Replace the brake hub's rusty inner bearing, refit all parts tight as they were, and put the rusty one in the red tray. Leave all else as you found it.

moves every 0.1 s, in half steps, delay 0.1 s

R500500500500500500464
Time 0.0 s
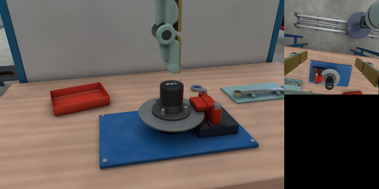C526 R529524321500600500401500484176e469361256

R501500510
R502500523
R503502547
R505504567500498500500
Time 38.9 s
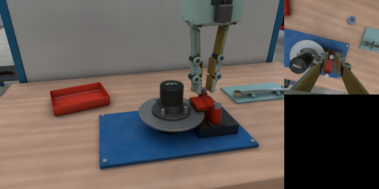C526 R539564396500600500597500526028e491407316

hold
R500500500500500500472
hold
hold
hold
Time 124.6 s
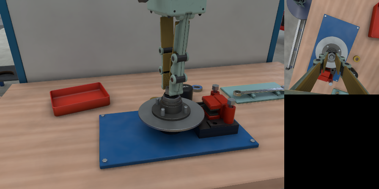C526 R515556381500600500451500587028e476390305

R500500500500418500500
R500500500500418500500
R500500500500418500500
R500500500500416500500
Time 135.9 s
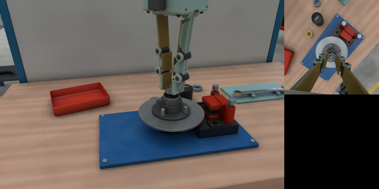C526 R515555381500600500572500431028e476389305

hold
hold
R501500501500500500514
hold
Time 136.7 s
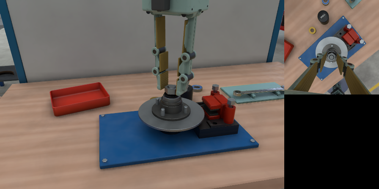C526 R515555381500600500575500434042e476389305

R500500500500560500500
R500500500500578500500
R500500500500584500500
R500500500500584500500
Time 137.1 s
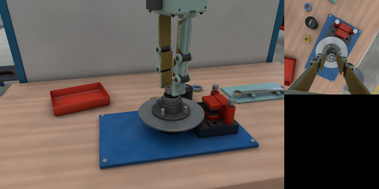C526 R515555381500600500532500405042e476389305

R500500500500582500500
R500500500500582500500
R500500500500582500500
R500500500500582500500
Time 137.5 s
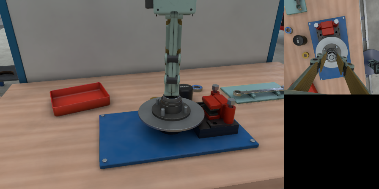C526 R515555381500600500471500404042e476389305

R500500500500582500500
R500500500500582500500
R500500500500582500500
R500500500500582500500
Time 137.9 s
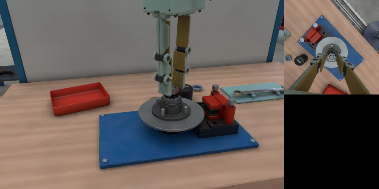C526 R515555381500600500421500439042e476389305

R500500500500582500500
R500500500500582500500
R500500500500582500500
R500500500500582500500
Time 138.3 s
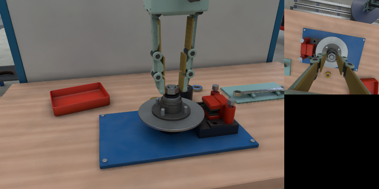C526 R515555381500600500400500497042e476389305

R500500500500582500500
R500500500500582500500
R500500500499582501500
R500500500499582501500
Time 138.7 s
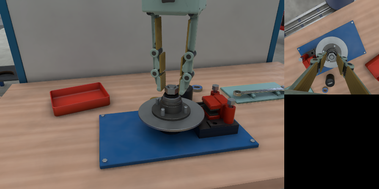C526 R515555381500600500417500555042e476389305

R500500500500582500500
R499500499500582500500
R500498500500582500500
R500500500500582500500
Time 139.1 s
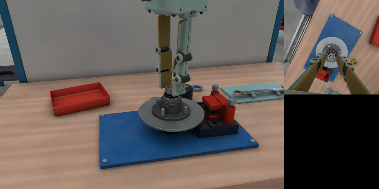C526 R515555381500600500464500593042e476389305

R500500500500582500500
R500500500500582500500
R500500500500582500500
R500500500500582500500
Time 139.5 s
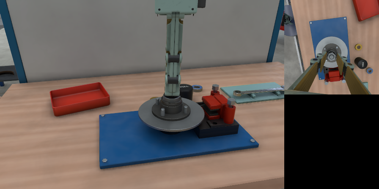C526 R515555381500600500525500597042e476389305

R500500500500582500500
R500500500500582500500
R500500500500582500500
R500500500500582500500
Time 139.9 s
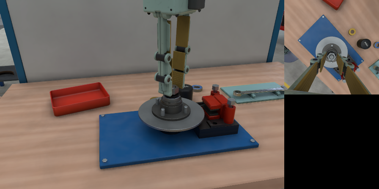C526 R515555381500600500577500564042e476389305

R500500500500576500500
R500500500500546500500
R500500500500516500500
hold
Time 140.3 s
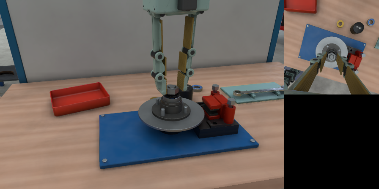C526 R515555381500600500595500532042e476389305

hold
R500500500500500500460
R500500500500500500460
R500500500500500500460
R500500500500500500466
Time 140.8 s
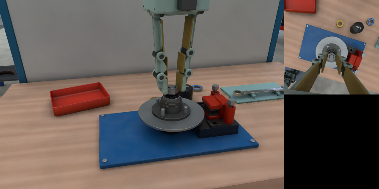C526 R515555381500600500595500532029e476389305

hold
hold
hold
hold
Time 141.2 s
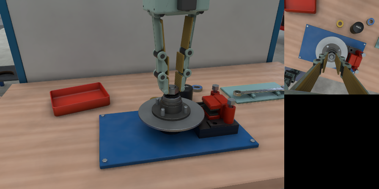C526 R515555381500600500595500532028e476389305

R500500500500494500500
R500500500500464500500
R500500500500434500500
R500500500500420500500
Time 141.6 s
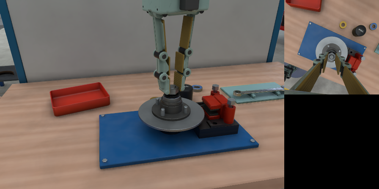C526 R515555381500600500584500555028e476389305

R500500500500418500500
R500500500500418500500
R500500500500418500500
R500500500500418500500
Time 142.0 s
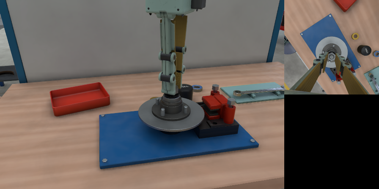C526 R515555381500600500536500593028e476389305

R500500500500418500500
R500500500500418500500
R500500500500418500500
R500500500500418500500
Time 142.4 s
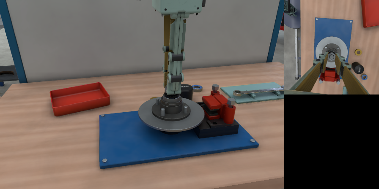C526 R515555381500600500475500597028e476389305

R500500500500418500500
R500500500500418500500
R500500500500418500500
R500500500500418500500
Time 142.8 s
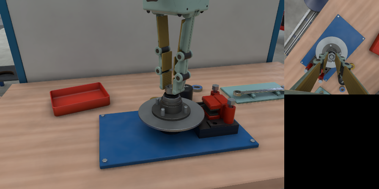C526 R515555381500600500424500565028e476389305

R500500500500418500500
R500500500500418500500
R500500500500418500500
R501500499500418500500
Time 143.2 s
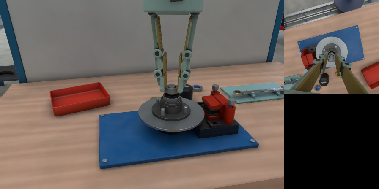C526 R515555381500600500400500509028e475389305

R501500499500416500500
R501500499500416500500
R501500499500418500500
R501500499500418500500
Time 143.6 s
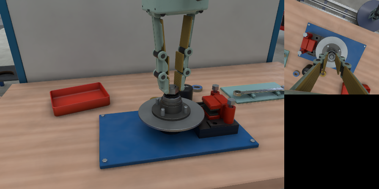C526 R515555381500600500414500449028e475389305

R501500499500418500500
R501500499500418500500
R501500499500418500500
R501500499500418500500
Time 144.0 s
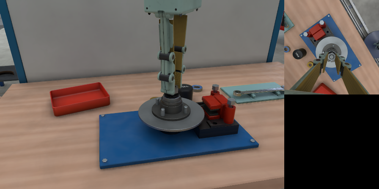C526 R515555381500600500460500408028e475389305

R501500499500418500500
R501500499500418500500
R501500499500418500500
R503500500500418500500
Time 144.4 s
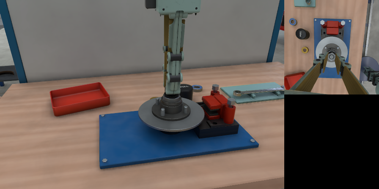C526 R515555381500600500520500402028e475389305

R503500500500418500500
R501500501500418500500
R501500501500428500500
R501500501500460500500
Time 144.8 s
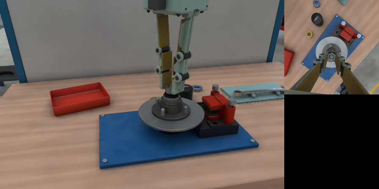C526 R515555381500600500572500430028e476389305

R501500501500486500500
hold
hold
R501500501500502500514
hold
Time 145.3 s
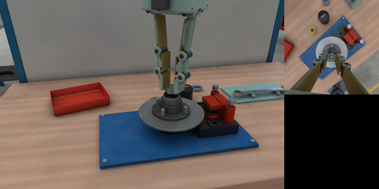C526 R515555381500600500576500435028e476389305

hold
hold
R500500500500510500500
R500500500500542500500
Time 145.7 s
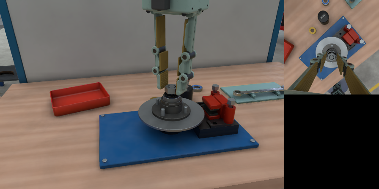C526 R515555381500600500575500434042e476389305

R499500499500570500500
R499500499500582500500
R500500500500582500500
R501500501500582500500
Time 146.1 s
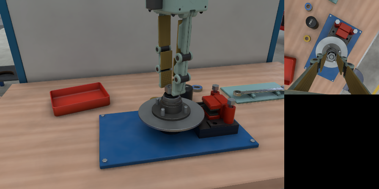C526 R515555381500600500533500406042e476389305

R500500500500582500500
R500500500500582500500
R500500500500582500500
R500500500500582500500
